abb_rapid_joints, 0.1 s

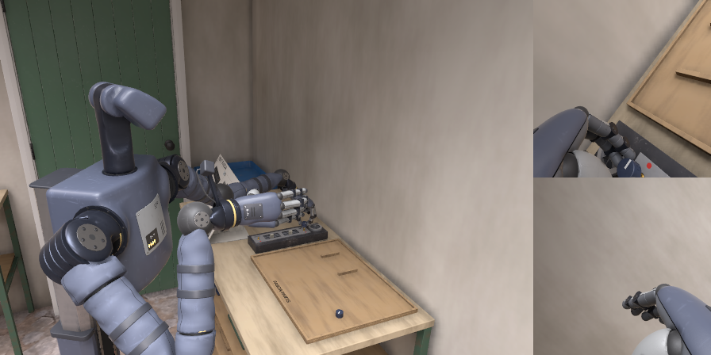R joints 44 15 -26 144 29 -80 105, 433 17 508, 21 97 -14, 97 -19 11, 96, tips 15 -12 123, 21 106 124, 4 106 125, -13 107 122, -28 104 102. L joints 19 53 28 44 58 -66 -48, 445 738 81, 0 -1 -100, -99 -13 0, 16, tips 15 -30 124, 23 -61 126, 6 -61 125, -10 -43 56, -22 -42 51. Torso joints 774. Base. Camera 555 -852 871, -16 92 -35, 98 17 0
T_ROB_R: MoveAbsJ [43.8,14.6,-26.2,143.6,28.5,-79.6,105.0], vmax, fine, tool0;
T_ROB_R: g_MoveTo 96.0;
T_ROB_R: Set_thumb [14.9,-12.0,123.1];
T_ROB_R: Set_index [21.1,105.6,124.2];
T_ROB_R: Set_middle [3.9,106.3,125.3];
T_ROB_R: Set_ring [-12.5,106.7,121.6];
T_ROB_R: Set_little [-28.1,104.4,102.2];
T_ROB_L: MoveAbsJ [18.8,53.2,28.1,44.5,58.2,-66.4,-47.5], vmax, fine, tool0;
T_ROB_L: g_MoveTo 16.1;
T_ROB_L: Set_thumb [15.4,-29.9,124.2];
T_ROB_L: Set_index [23.5,-60.7,125.7];
T_ROB_L: Set_middle [6.4,-61.2,125.4];
T_ROB_L: Set_ring [-9.8,-42.6,55.8];
T_ROB_L: Set_little [-21.8,-41.6,50.5];
Set_torso [774.1];
Set_base [0.0,0.0,0.0];

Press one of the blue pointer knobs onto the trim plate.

T_ROB_L: MoveAbsJ [19.5,53.4,27.9,42.9,58.6,-66.3,-49.1], vmax, fine, tool0;
T_ROB_L: g_MoveTo 0.9;
T_ROB_L: Set_thumb [17.1,-47.0,119.2];
T_ROB_L: Set_index [21.8,-51.2,122.6];
T_ROB_L: Set_middle [6.1,-52.8,122.0];
T_ROB_L: Set_ring [-9.9,-42.8,55.5];
T_ROB_L: Set_little [-21.4,-41.6,50.5];
Set_base [0.2,0.0,0.0];
